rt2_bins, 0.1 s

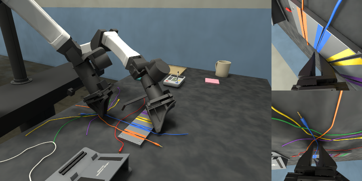R 414 -67 15, 52 1 -86, 18 98 12, 18. L 630 -97 16, 57 -57 -60, -9 68 -73, 12. Camera 699 -570 361, -27 88 -40, 95 31 2

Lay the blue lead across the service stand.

0 128 128 128 128 128 128 207 128 128 128 128 128 128 214
